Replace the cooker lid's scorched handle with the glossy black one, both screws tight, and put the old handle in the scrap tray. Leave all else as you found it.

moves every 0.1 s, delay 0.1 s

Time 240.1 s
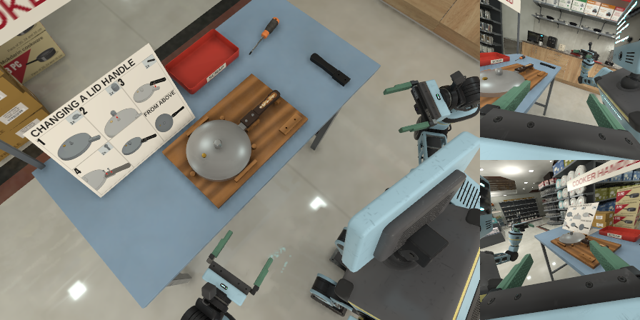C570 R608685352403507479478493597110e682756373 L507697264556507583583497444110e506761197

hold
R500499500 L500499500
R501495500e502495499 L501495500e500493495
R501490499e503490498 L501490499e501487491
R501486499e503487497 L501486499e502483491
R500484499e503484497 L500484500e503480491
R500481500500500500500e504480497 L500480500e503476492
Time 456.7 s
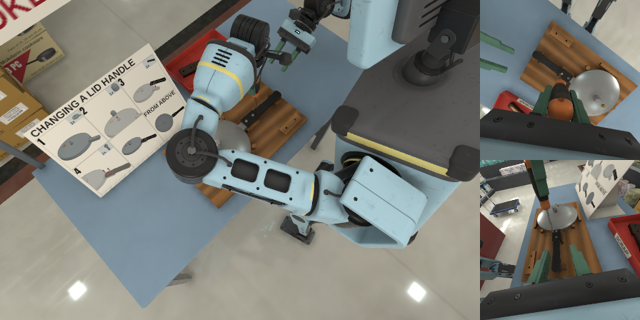C570 R531698403444553437424497565046e635678463 L512685374513599507463511408033e478637301

R472459503498495502500 L490487497511474473500e493520456
R470459500496496501500 L489489499510472471500e496524457
R471466496495496500500 L487493503508470469500e498526460
R472471493494496500500 L484493506507469468500
R476482490495498500500 L482496509505469469500
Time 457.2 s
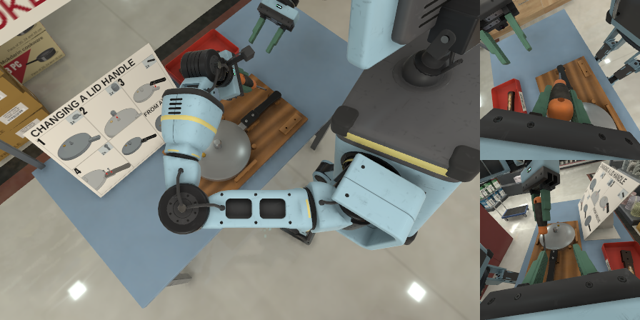C570 R515677403448548429419498558050e616675463 L506679374550576541528531409033e475649278

R482491489497499500500 L481497511504469470500
R488501488 L482500512502472473500
R491505489 L484502511501476477500
R494505493 L488502509501483483500
R497503495 L492502506501490490500
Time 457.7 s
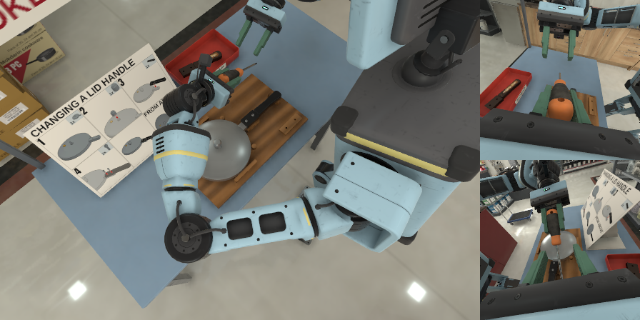C570 R507675397450545426418501557050e604676460 L496679380552547572579506439033e476660266

L496501503500495496500
R500501499
L501500500500500500500
hold
L500500500
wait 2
R497503496
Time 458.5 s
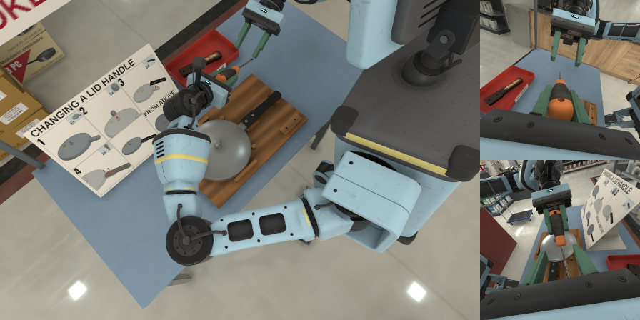C570 R506676396450545426418501557050e603676459 L494679381550544575583501445033e477662264

R493506491
R488509484
R485511480
R486512480
R488510484500500500490
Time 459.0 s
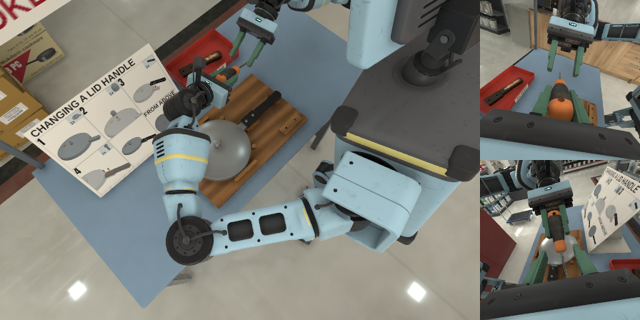C570 R501680390450545426418501557050e598678456 L495679381550544575583501445033e477662264

R492506489
R496504494
hold
R500500499
R500500499500500500460
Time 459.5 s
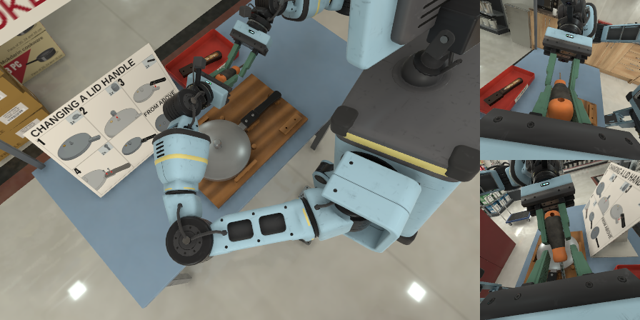C570 R497683385450545426417501556040e593680454 L495679381550544575583501445033e477662264

hold
hold
hold
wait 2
L500500500500500500513
hold
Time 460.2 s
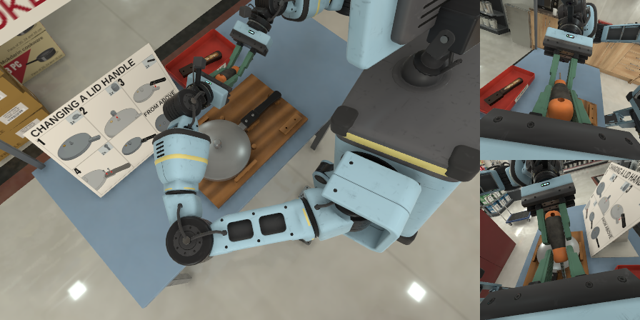C570 R498683385450545426417501556026e593680454 L494679381550544575583501445033e477662264

hold
hold
R500499500 L499499498500500500514
L497497495
L493494490
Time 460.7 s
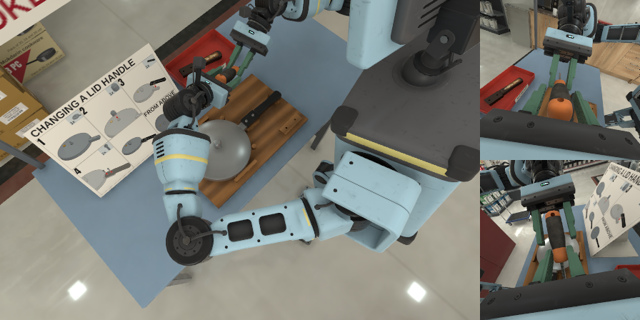C570 R497683385450545426417501556026e593680454 L494679381550544575583501445059e477662264

L489490483e503494486
R500500500500501499500 L486488474500499500500e505491478
R500500500500502496500 L485489468499497500500
R500501500499504490500 L487493462498493500500
R501501500499507483500 L490497456496489501500
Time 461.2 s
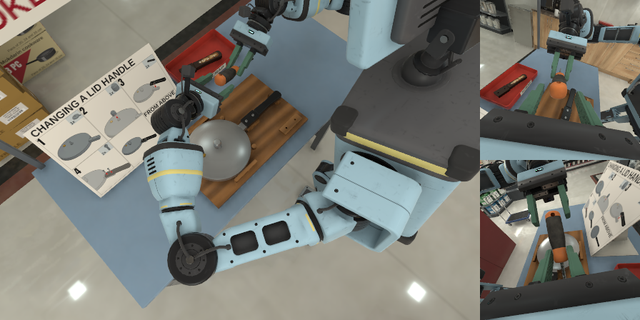C570 R497683385450547427418503558026e593679454 L488674370548544576585500447060e479659254

R502502501500510477500 L493502452494486502500
R503502503500512473500 L496505451494484502500
R504503505500514472500e488473500 L497506453494484502500
R505504507501515473500 L498507458494486502500
R505505511503517473500 L498505467496489501500
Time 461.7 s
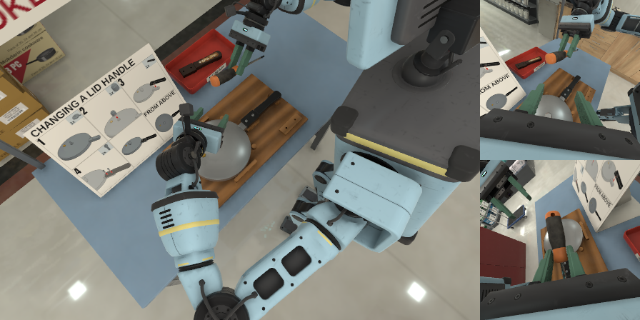C570 R499684386461565435441536572026e587668454 L484675344525553581596500471060e494652227

R506507513504519473500 L499504479497492501500
R507508516505520475500 L499502489498496501500
R509509519506522476500 L500500496
R509510522508523477500
R510511524509524479500
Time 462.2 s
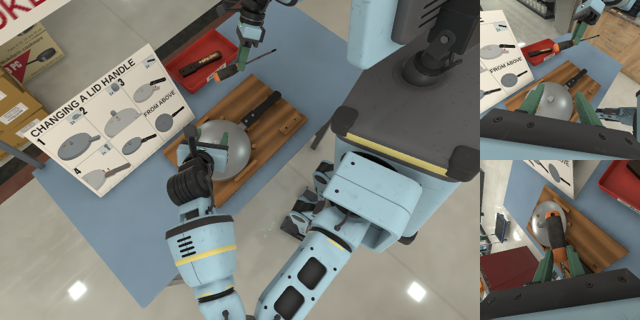C570 R503689394477585452493548588026e583656454 L484677333513557581599500484060e504650217

R510512526510524481500
R511513529511525482500
R511513531511526483500
R511513532512525485500
R511514533513525487500
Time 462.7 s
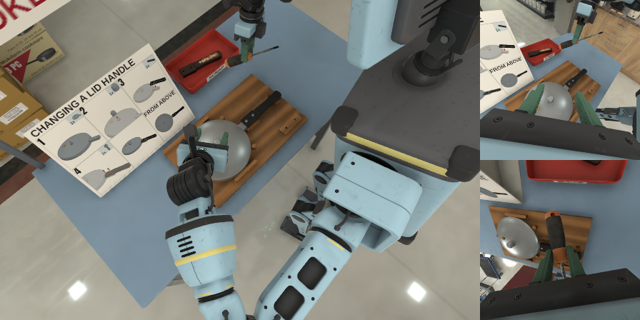C570 R509696409494597476550524583026e582649453 L484677333513557581599500484060e504650217

R511515535515526489500
R512516537516527490500
R512517538516527492500
R512518539517527494500
R512519541518527495500
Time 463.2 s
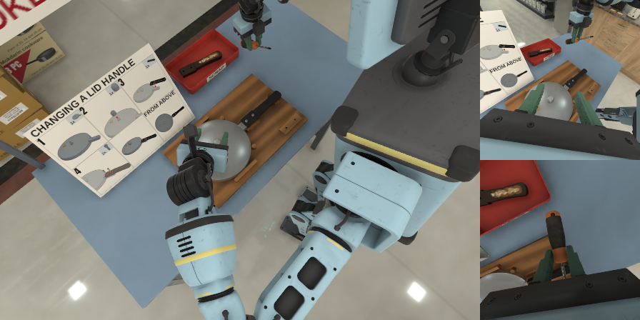C570 R515704429509600502587491549026e582647453 L484677333513557581599500484060e504650217

R512519540519526497500
R512519539519526498500
R511519539519525499500e497503498
R512520540520525501500
R512521541522525503500
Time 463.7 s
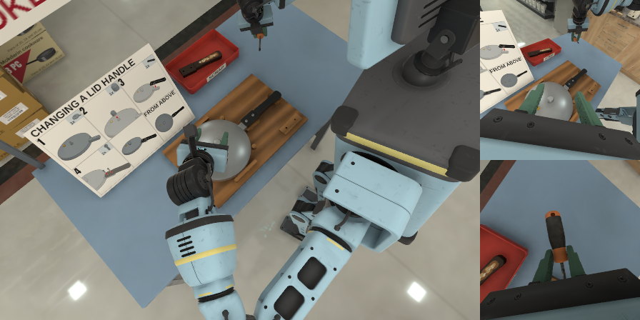C570 R522715452524593529597477494026e582648453 L484677333513557581599500484060e504650217

R512522540522524503500
R511523535520521504500
R509525529517517504500
R507526521513512503500
R504524512508507502500
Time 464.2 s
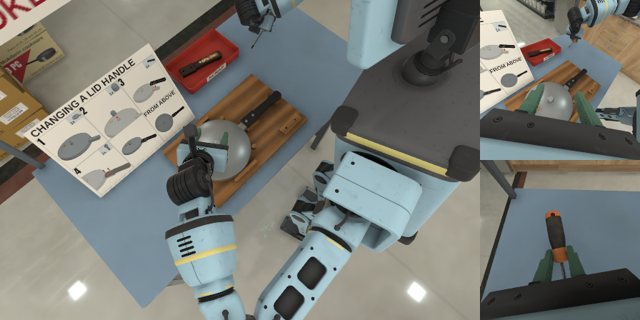C570 R529728472535579549585494448026e580656452 L484677333513557581599500484060e504650217

R501521505503503501500
R500517502
R501512500500500500500
R500507499
R500503499
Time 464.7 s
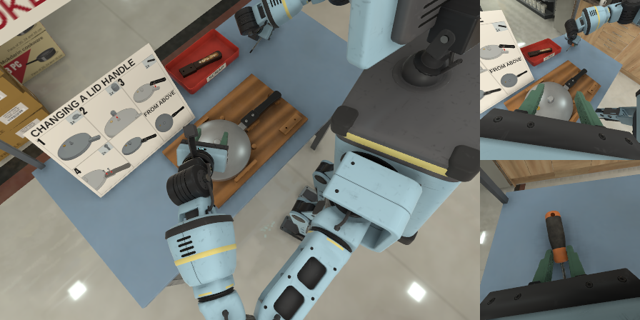C570 R530739476538576552582499442026e578663449 L484677333513557581599500484060e504650217

R500501500
hold
R500500500
hold
R500501499
R500502499
R500503500
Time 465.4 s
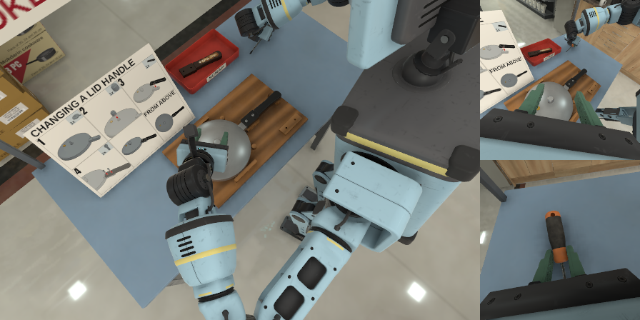C570 R530740476538576552582499442026e578664449 L484677333513557581599500484060e504650217

R500504500
R500504500
R500500500
hold
hold
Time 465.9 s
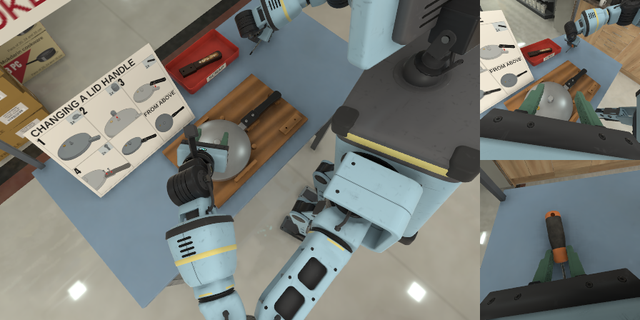C570 R530741475538576553582499442026e578664448 L484677333513557581599500484060e504650217

hold
hold
hold
R500500500500500500513
hold
hold
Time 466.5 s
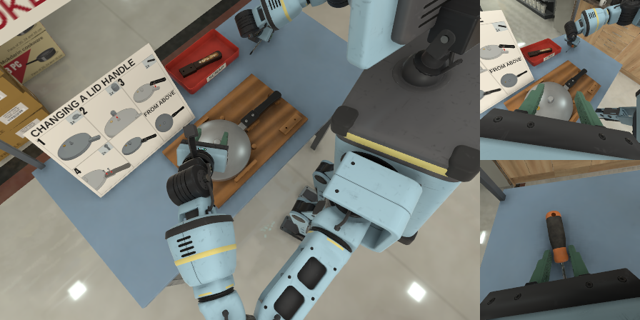C570 R530741475538576552582499442039e578664449 L484677333513557581599500484060e504650217

hold
R500499500500500500516
R500496500
R500492500
R500485500
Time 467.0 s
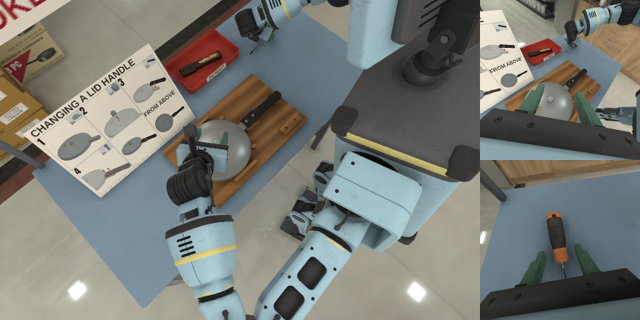C570 R530739475538576552582499442055e578664449 L484677333513557581599500484060e504650217

R501479500
R503473498
R507470495
R512468492
R516469490
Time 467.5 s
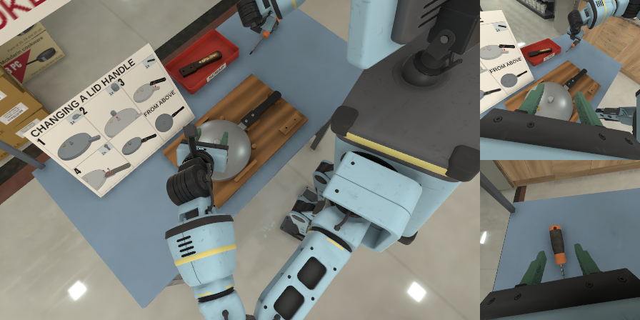C570 R532726474537576552582500442055e582656453 L483677333513557581599500484060e504650217

R517473489
R515478490
R510484493e508486504
R506491496e503487501
hold
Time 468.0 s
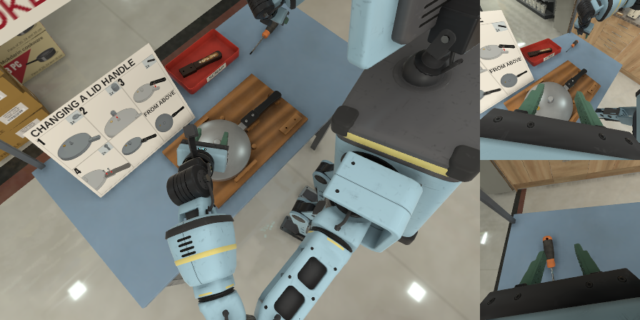C570 R540713469537577552582500442055e589647458 L484677333513557581599500484060e504650217

R501500500
R500499500500500500500
hold
R500500500
hold
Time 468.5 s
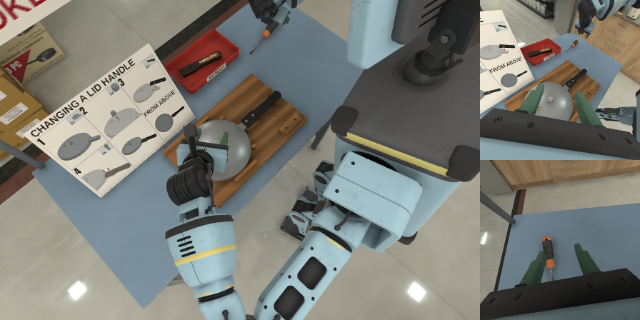C570 R540713468538576552582499442055e590645458 L484677333513557581599500484060e504650217

hold
hold
hold
hold
hold
